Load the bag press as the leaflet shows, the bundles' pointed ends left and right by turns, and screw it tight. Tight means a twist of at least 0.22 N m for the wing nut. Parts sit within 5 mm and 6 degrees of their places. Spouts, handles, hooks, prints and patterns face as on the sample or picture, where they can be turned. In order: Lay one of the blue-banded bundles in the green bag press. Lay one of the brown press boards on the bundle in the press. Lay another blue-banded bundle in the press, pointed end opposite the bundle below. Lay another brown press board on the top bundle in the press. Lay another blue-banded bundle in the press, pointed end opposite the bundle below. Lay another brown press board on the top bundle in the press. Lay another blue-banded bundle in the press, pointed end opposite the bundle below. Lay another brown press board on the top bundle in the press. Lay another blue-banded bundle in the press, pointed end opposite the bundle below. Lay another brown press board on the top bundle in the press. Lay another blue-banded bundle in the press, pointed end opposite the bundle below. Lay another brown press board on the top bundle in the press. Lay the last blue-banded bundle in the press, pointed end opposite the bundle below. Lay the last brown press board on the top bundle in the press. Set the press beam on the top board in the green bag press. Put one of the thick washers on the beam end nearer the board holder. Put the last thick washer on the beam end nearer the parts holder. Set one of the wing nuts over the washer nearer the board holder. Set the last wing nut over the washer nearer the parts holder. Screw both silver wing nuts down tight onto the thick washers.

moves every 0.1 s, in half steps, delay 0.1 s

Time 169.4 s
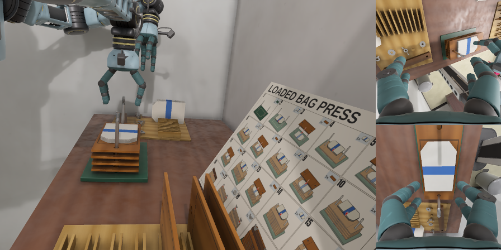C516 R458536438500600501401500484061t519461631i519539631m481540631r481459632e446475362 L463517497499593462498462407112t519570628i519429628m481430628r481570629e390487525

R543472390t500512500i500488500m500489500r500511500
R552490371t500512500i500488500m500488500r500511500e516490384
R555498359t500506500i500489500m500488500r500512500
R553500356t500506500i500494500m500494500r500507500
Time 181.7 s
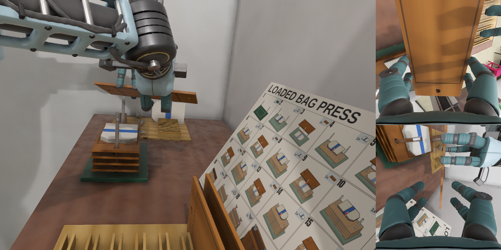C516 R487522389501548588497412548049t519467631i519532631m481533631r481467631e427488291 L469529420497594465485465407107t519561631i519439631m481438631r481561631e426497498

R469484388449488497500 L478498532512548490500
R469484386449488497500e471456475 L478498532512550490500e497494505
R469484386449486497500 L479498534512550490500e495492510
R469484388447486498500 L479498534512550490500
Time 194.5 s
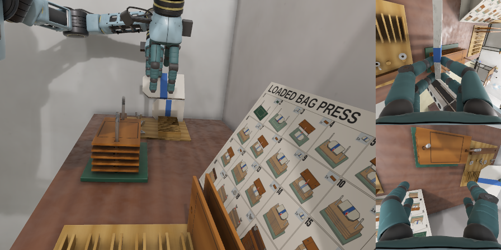C516 R486516414492593536483463591108t519438631i519562631m481561631r481438631e448471330 L472526480511578438511437423004t519509630i519489631m481490631r481510631e391491524

R510496579 L486500347447498491500
R506498553 L486502347448498493500
R501508529 L487502349450498493500
R497520518 L487502357452496494500t500472482i500543464
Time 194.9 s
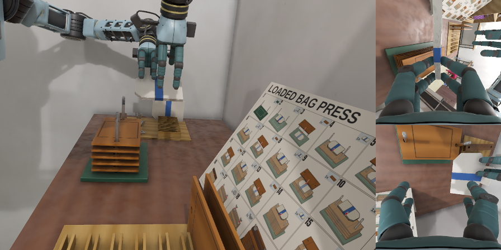C516 R488516425493593536483463591108t519438631i519562631m481561631r481438631e449471341 L471526455514557419509418443004t519509630i519489631m481490631r481510631e390495524

R495542518 L488500380465498494500
R494558523 L490500409478498496500
R493560523 L492498442
R493554519 L496500468
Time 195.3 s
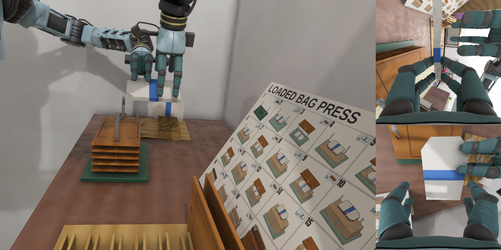C516 R487524429493593537483463591108t519438631i519562631m481561631r481438631e449475344 L470526439516544412507410457004t519509630i519489631m481490631r481510631e392499522

R495534512 L497498484
hold
hold
hold
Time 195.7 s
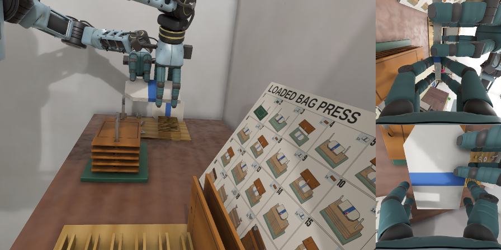C516 R487529431493593537483463591108t519438631i519562631m481561631r481438631e449477345 L469526437516543411507410457004t519509630i519489631m481490631r481510631e393500522

hold
hold
hold
R497498497
R496498495
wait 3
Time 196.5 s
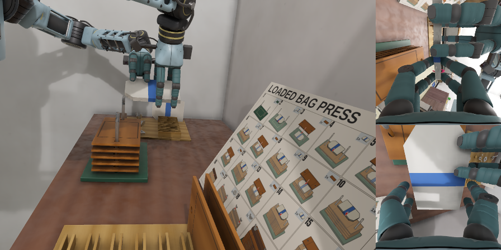C516 R487529430493593537483463591108t519438631i519562631m481561631r481438631e449477345 L469526437516543411507410457004t519509630i519489631m481490631r481510631e393500522

Rt500505500i500494500m500494500r500506500
Rt500511500i500488500m500488500r500512500
Ri500488500r500512500
R499498496t500510500i500491500m500495500r500509500
Rt499500500i500497501m500497501r500503501
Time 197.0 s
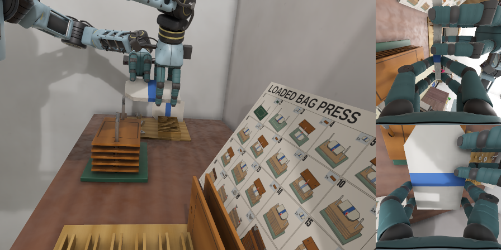C516 R487529430493593537483463591090t519447631i519553631m481553631r481447631e449477345 L470526437516543411507410457004t519509630i519489631m481490631r481510631e393500522

R499498496503500501500t500501501i500493502m500493502r500506502
hold
Ri500493501m500493501r500506501
R497500497500500500500i500495501m500495501
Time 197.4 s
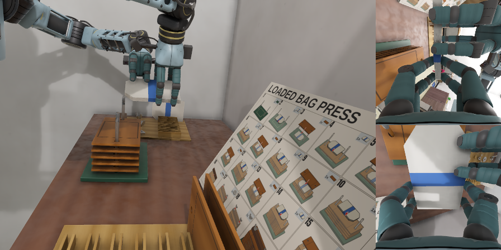C516 R487529430493592538483462591090t519446632i519552632m481552632r481447632e449477345 L470526437516543411507410457004t519509630i519489631m481490631r481510631e393500522

L497500499t500485493i500526486m500524486r500475486
Lt499500500i500500499m500500501r500501500
L496502499t500502500i500498500m500498500r500502500
Lt500504500i500496500m500496500r500504500
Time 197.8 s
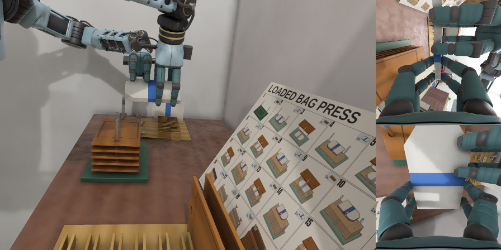C516 R487529430493592537483462591090t519447632i519553632m481552632r481447632e449477345 L470526437516543411507410457007t519510631i519487631m481488631r481512631e393500522

Lt500510500i500490500m500490499r500510500
Lt500524499i500478499m500477499r500523499
L497500499t500520500i500482500m500481500r500519500
Rt500502500 L497502499t500513500i500488500m500487500r500513500
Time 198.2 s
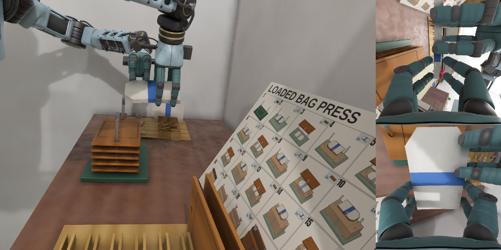C516 R487529430493592537483462591090t519447632i519552632m481552632r481447632e449477345 L469527437516543411507410457036t519526631i519474631m481475631r481525631e393500522

L497500505t500503500i500496500
L496494514m500499500
L492484534503500501500
R492498496500504500500 L488474554504500501500
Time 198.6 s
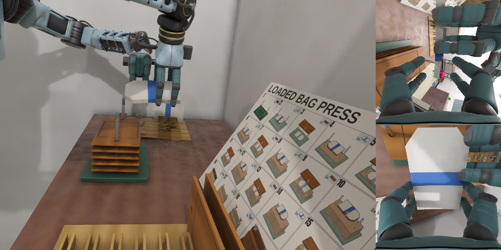C516 R487529430493592537483462591089t519447632i519552632m481552632r481447632e449477345 L469527439516543411507410457050t519533631i519467631m481467631r481533631e391499523

R486498496496514501500 L486470576513504502500
R479498494493528504500e500484494 L486472590526508502500
R472498492492540507500e499474490 L488476602539510503500
R468498491490546507500 L488480615547512504500
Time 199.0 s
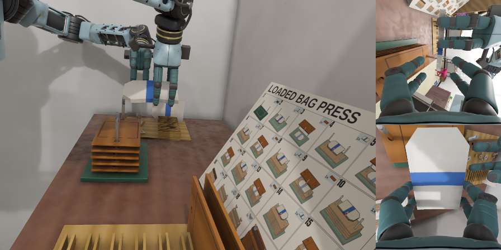C516 R485529430495593536492464593089t519447632i519552632m481552632r481447632e449475343 L467523451514551415507414450050t519533631i519467631m481467631r481533631e387493525

R464498490490548507500 L488482623552514505500
R464496490488550508500 L488482629554514504500
R464498490488550508500 L489482631554514506500
R462498493488550508500 L487482632554514506500
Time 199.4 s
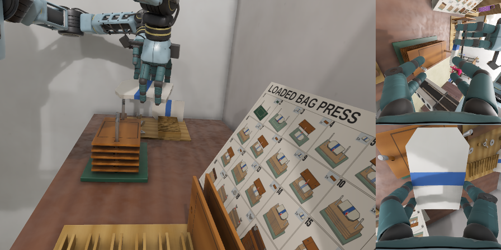C516 R480529429500595531519470593089t519447632i519552632m481552632r481447632e449471341 L466520471508572431504431428050t519533631i519467631m481467631r481533631e387489526

R462498493488550510500 L486482624552512507500
R464498490488552510500 L488484610550512505500
R464498490490552507500e494474508 L491486585543510503500
R464498490490552507500e493472513 L493490552530508503500
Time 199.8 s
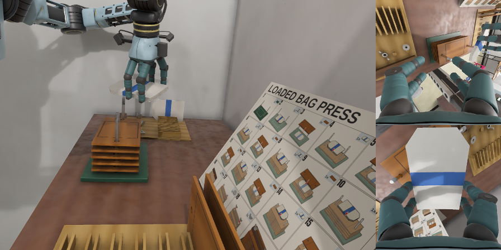C516 R474529428503597524546477586089t519447632i519552632m481552632r481447632e448467342 L464518492501588453500453412050t519533631i519467631m481467631r481533631e389487525

R464498490488550508500e492472515 L496494526
R464498492488550508500
R464500492488550508500m500495500
R464506492488550508500
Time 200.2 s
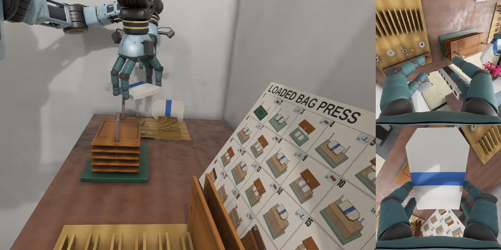C516 R469529427505599516569485570089t519447632i519552632m481552632r481447632e447463344 L463517497499592462498462408050t519533631i519467631m481467631r481533631e390487525

R464518492490550507500
R464536490490550509500t500503501
R465556490488552510500e500508527
R468570491488552510500
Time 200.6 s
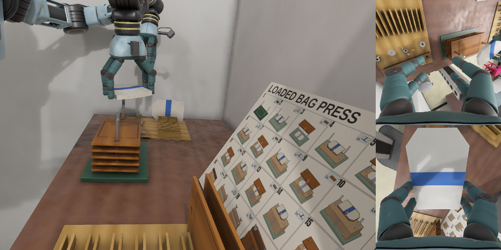C516 R464532425504600509587492549089t519447632i519552632m481552632r481447632e447462347 L463517497499593462498462407050t519533631i519467631m481467631r481533631e390487525

R475576493488550508500t500502500
R482576497489546505500
R489566497491536505500
R493552498495524504500
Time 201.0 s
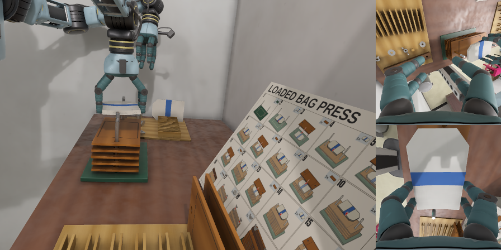C516 R460545425501600501597499523089t519447632i519552632m481552632r481447632e447466353 L463517497499593462498462407050t519533631i519467631m481467631r481533631e390487525

R497532497
R497516497
hold
hold
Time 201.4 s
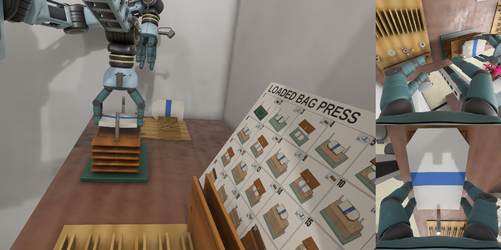C516 R460550425499600500599501516089t519447632i519552632m481552632r481447632e447469354 L463517497499593462498462407050t519533631i519467631m481467631r481533631e390487525

hold
R499506498
R499514498
R499524498
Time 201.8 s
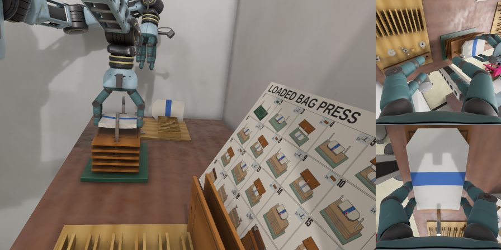C516 R460551425500600500599500516089t519447632i519552632m481552632r481447632e447469354 L463517497499593462498462407050t519533631i519467631m481467631r481533631e390487525

R499530496
R499526496e500512508
R499520496e500508506
Re499502504
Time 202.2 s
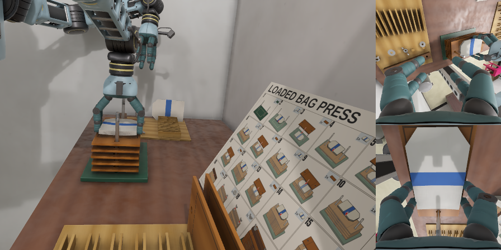C516 R460556425500600500599501516089t519447632i519552632m481552632r481447632e448471355 L463517497499593462498462407050t519533631i519467631m481467631r481533631e390487525

Ri500496500
hold
hold
Ri500497501m500496501r500505501
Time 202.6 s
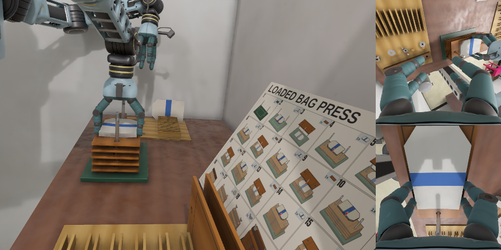C516 R460556424500600500599500516089t519447632i519553632m481552632r481447632e448471355 L463517497499593462498462407050t519533631i519467631m481467631r481533631e390487525

R497498499t500501500i500499500m500499500r500502500
Rt500499500i500501500m500501500r500499500
R499496498t500496500i500503500m500503500r500496500
R499490498m500503500
R499482498
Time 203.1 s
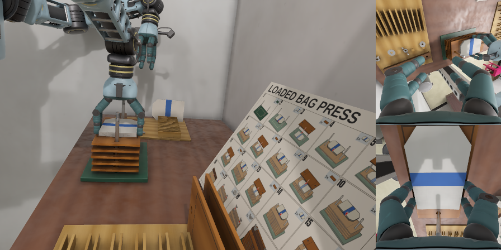C516 R460556425500600500599500516094t519445632i519554632m481554631r481445632e448471355 L463517497499593462498462407050t519533631i519467631m481467631r481533631e390487525

R497474497i500502500m500503500
R497470497t500499500i500502500r500499500
R497474499m500502500r500499500
Ri500502500
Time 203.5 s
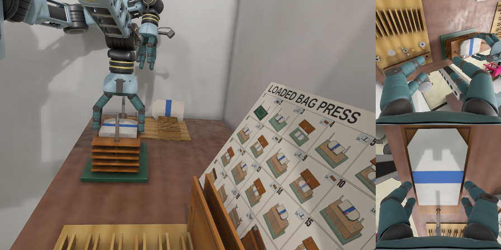C516 R460552424500600500599500516098t519442632i519557632m481558631r481443632e447469354 L463517497499593462498462407050t519533631i519467631m481467631r481533631e390487525

Rm500501500r500499500
hold
hold
R497478497t500510500i500489500m500489500r500511500 Lt500512500i500488500m500488500r500512500
R499452496 Lt500524500i500476500m500476500r500524500
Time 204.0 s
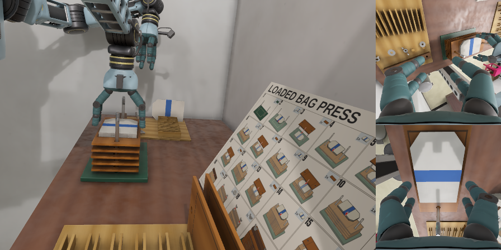C516 R460551425500600500599500516100t519442632i519559631m481559631r481442631e447468354 L463517497499593462498462407050t519533631i519467631m481467631r481533631e390487525

R501418491501500497500t500510499i500489499m500489499r500511499 Lt500529500i500466498m500465498r500534498
R507400481t500510499i500490499m500489499r500510499e491450471 Lt500526497i500470496m500469496r500530496
R520412456501500496500t500510500i500489500m500489500r500511500e491452452 Lt500518496m500480496
R532440429501500496500t500512500i500488500m500488500r500512500e494464435
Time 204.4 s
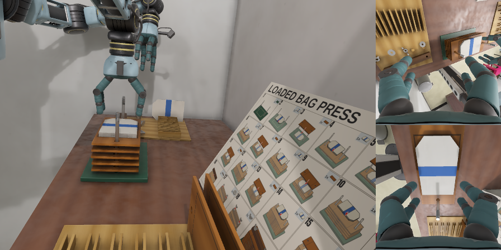C516 R460539423501600500599499516074t519456631i519545631m481545631r481455631e446461349 L463517497499593462498462407112t519564630i519435630m481434630r481565630e390487525

R549470401500500494500t500512500i500488500m500487500r500512500e496480413
R561488378500500494500t500512500i500488500m500488500r500512500e494490399
R567496366500500494500t500512500i500488500m500488500r500512500e489498392 Lt500501500
R568500363500500494500t500512500i500488500m500488500r500512500e484502394
